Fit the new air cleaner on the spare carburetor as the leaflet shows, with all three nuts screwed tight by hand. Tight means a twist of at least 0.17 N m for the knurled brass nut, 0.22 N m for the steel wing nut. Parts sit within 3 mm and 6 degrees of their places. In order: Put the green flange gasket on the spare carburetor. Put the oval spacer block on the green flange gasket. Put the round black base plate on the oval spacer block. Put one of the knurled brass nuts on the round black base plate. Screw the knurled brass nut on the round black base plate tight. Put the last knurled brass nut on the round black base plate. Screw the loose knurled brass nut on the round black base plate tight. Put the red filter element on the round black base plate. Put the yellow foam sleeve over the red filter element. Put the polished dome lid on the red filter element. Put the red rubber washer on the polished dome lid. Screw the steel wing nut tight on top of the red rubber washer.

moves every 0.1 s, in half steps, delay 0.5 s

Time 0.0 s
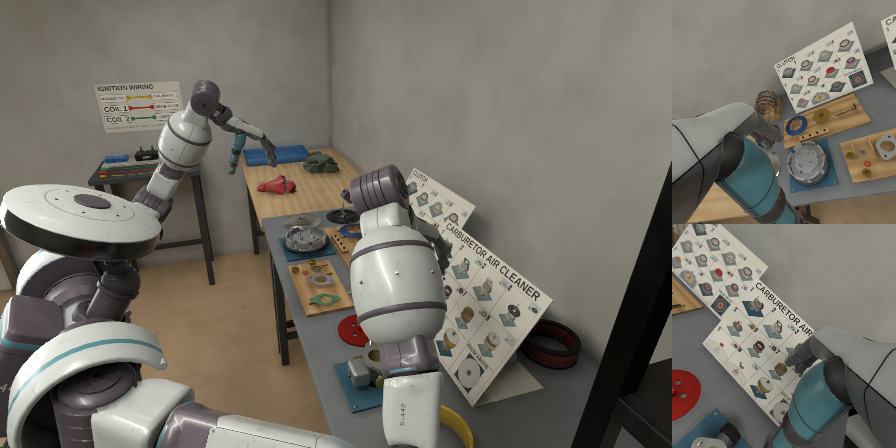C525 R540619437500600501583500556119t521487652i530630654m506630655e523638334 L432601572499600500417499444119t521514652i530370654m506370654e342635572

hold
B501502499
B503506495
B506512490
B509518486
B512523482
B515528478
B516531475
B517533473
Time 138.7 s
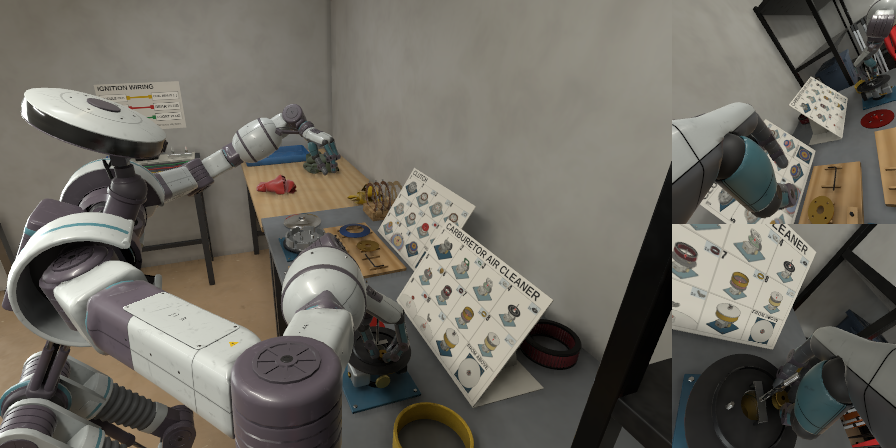C525 R525661425503599487595493470009t512545650i534575653m508572652e487590327 L493617613529592475430538561012t522465653i523419655m509446592e366624616

Rt502498500i500503500m500505500
hold
Ri500499500m500501500
R500500500500498500500
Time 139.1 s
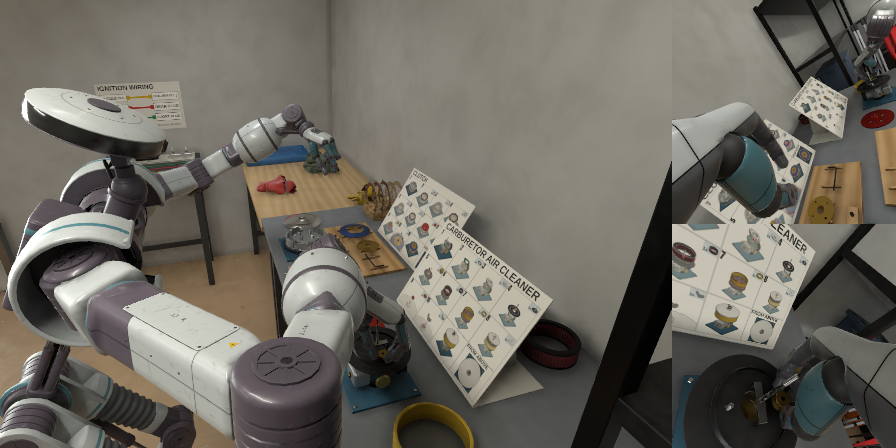C525 R525661425503599488595493470013t510542650i535577653m507574653e487590327 L493617613529593475430538561012t522465653i523419655m509446592e366624616

R499500498500486500500t501500499m500499500
R499500498500474500500e478496474
R499500498500468500500
R499500498501466502500t501501500
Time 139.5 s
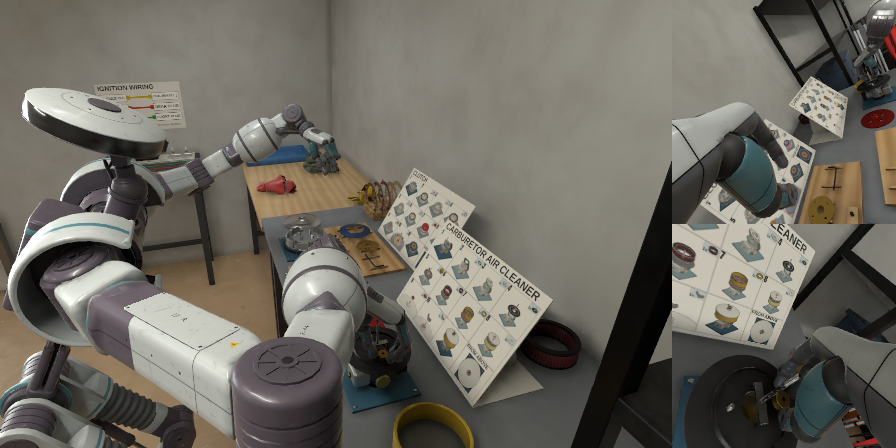C525 R525662425503599488595493470019t512539650i535579653m507578653e487591327 L493618613529593475430538561012t522465653i523419655m509446592e366624616

R499502498503468501500t500502500
R499500498502468499500
R499500498502466499500
R501500497501466502500
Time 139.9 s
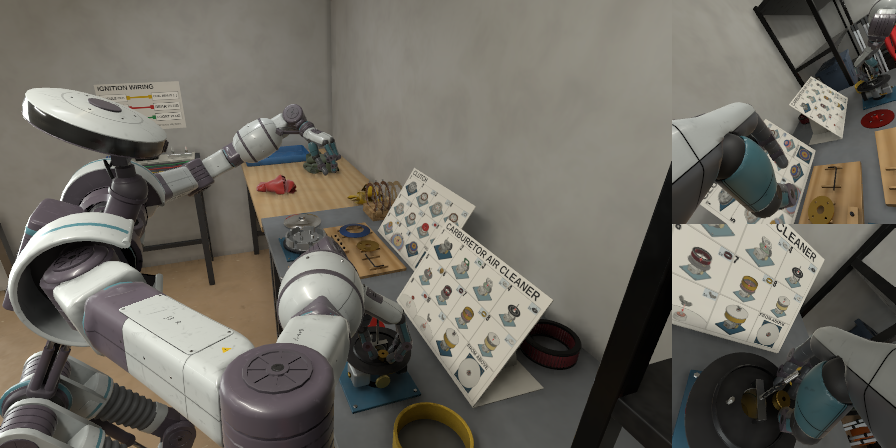C525 R525662425505599488599493486018t512539649i535578653m507578653e484590322 L493617613529592475430538561012t522465653i523419655m509446592e366624616

R501500497501468502500
R501500497503468501500
R499502498503466501500t499501500
R499502498503466501500
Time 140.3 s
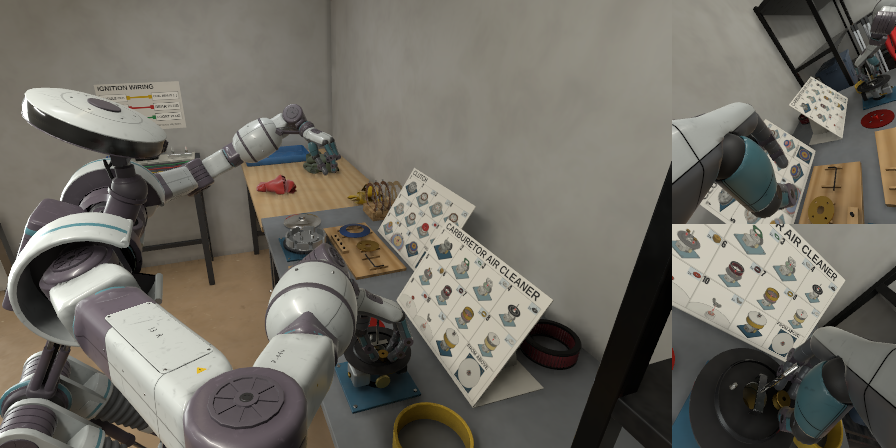C525 R525662425508599489599493510018t513540650i535578653m507577653e477592314 L493617613529592475430538561012t522465653i523419655m509446592e366624616

R501500497503468501500t499502500e468502472
R501500497503470501500
R501502497502480499500
Rt500502499
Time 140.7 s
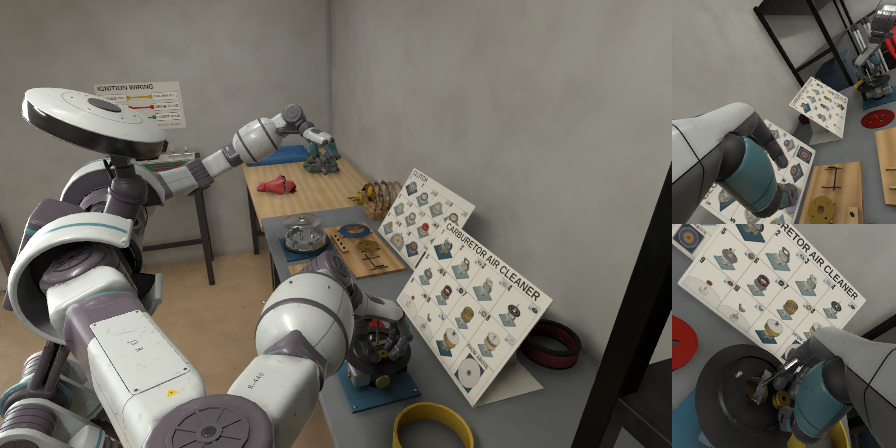C525 R525662425510599492594494535017t512540650i535578653m507577653e469594308 L493617613529592475430538561012t522465653i523419655m509446592e366624616

hold
Rt510494503i499502501m502502502
Rt510493504i499499501m502499502
R501500502500504500500i499498501m501498501
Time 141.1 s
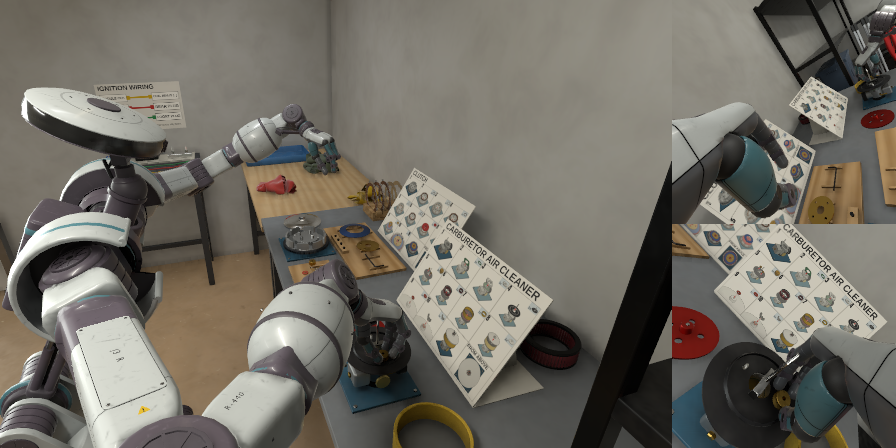C525 R525662425511599494584493553016t512541650i535578653m507577653e464595303 L493617613529592475430538561012t522465653i523419655m509446592e366624616

R501502502500516500500i500496500m500495500
R499502503500530500500t503500500i500501500m500495500
R499502503500538500500m500498500
R500502504500540500500t505515497i499493498m500495497
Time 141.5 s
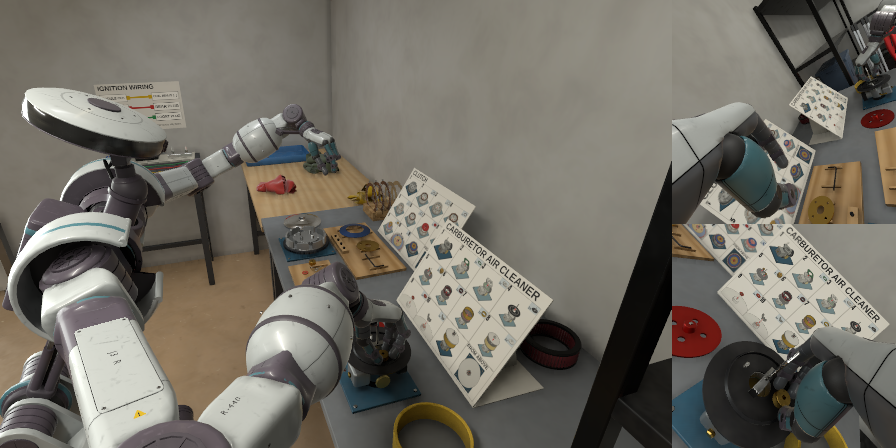C525 R525662424511599495584493553022t516536652i534579654m509579654e463595303 L493617613529593475430538561012t522465653i523419655m509446592e366624616

R499502505500540500500t507529492i498486496m499490494
R499500505500540500500t510539487i497482494m499486493e546484543
R501500506497540499500
R501500506497540499500i497482494m499487495
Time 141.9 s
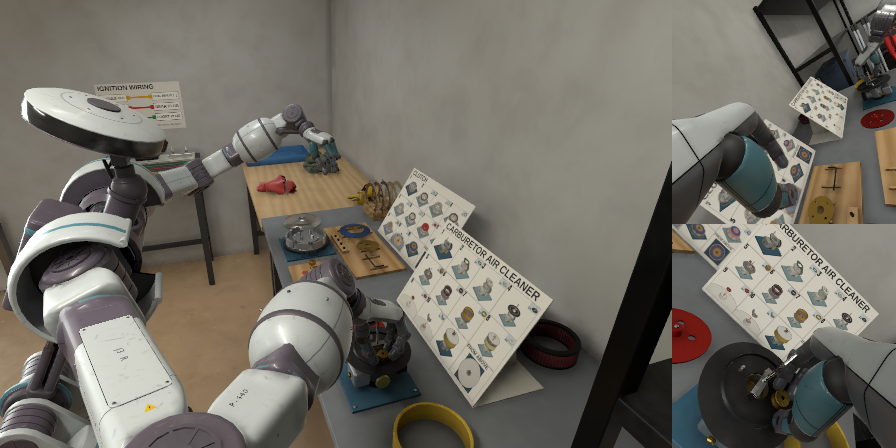C525 R525662424510599493593493537025t516532653i534579655m509575655e468594306 L493617613529593475430538561012t522465653i523419655m509446592e366624616

R500500507499540498500t513525491m499488495
R501502506500540500500m499487494
R501502506500540500500
R500502504497538499500t516523492e540488549
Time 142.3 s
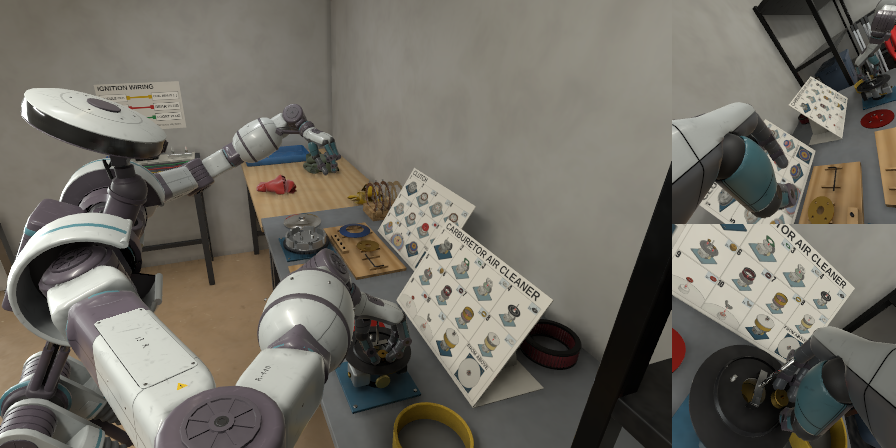C525 R525662424507599490599494509007t511546650i534576654m509571652e476592314 L493617612529593475430538561012t522465653i523419655m509446592e366624616

R500504504497524499500t515523491i496483494m499487494
hold
Rt513517494m499488495
R498506504t513516495i496485495m499489495
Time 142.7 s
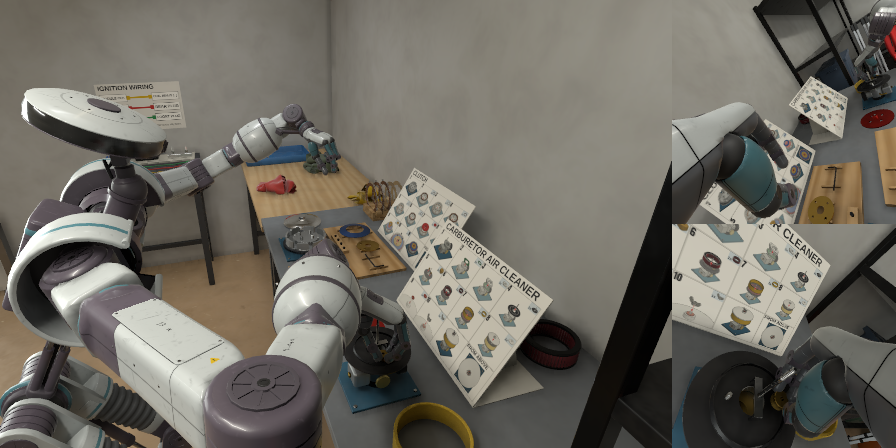C525 R526661425504599489598494480001t509550648i535573654m509569652e484591323 L493617612529593475430538561012t522465653i523419655m509446592e366624616

Rt513513496i496486495m499490495
Rt511504500i497493497m499497498
Rt507486504i499506499m500511501
Rt507473506i501514500m500514501
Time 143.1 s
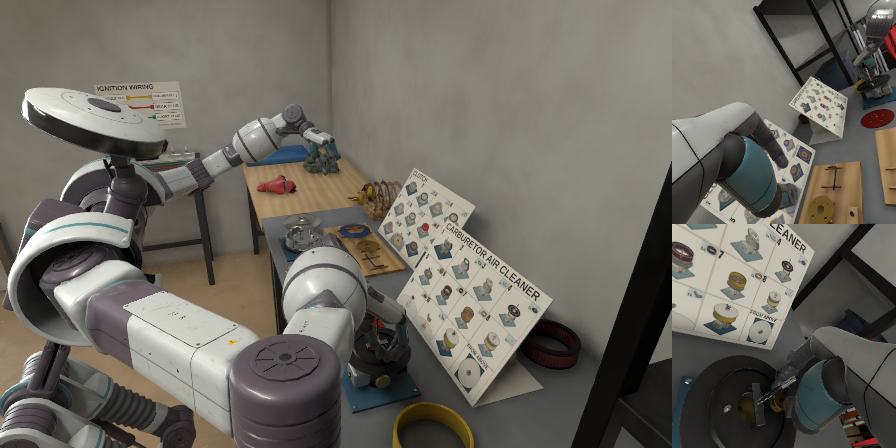C525 R526661425503599487595493470000t511555647i535572654m509568652e487589327 L493617613529593475430538561012t522465653i523419655m509446592e366624616

Rt508470506i501514500m500517502
Rt512467506i499513501m500514502
Rt512474503i498506500m500508501
Rt504495500
Rt500504500
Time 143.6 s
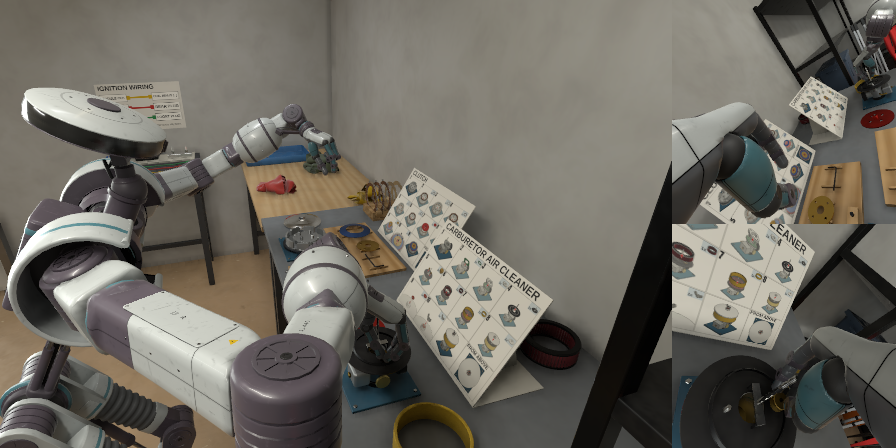C525 R526661425503599487595493470000t511554647i534575654m509573653e487589327 L493617613529593475430538561012t522465653i523419655m509446592e366624616

Rt499508500i500504501
R502502499500498500500i500503501m500499500
R502502499504486500500t500506499i500499500m500498499
R502500496506472499500t499501500i500499500m501500500
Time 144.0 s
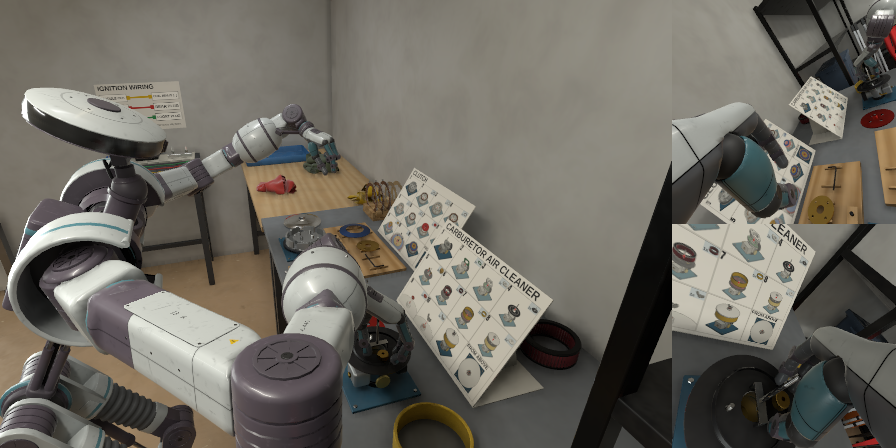C525 R525661426503599487595493470048t523519654i534587654m509589655e488590327 L493618613529592475430538561012t522465653i523419655m509446592e366624616

R501498495507466496500m500501500
R501498495509464495500
R501500495510464497500t500499500
R502500496510464497500
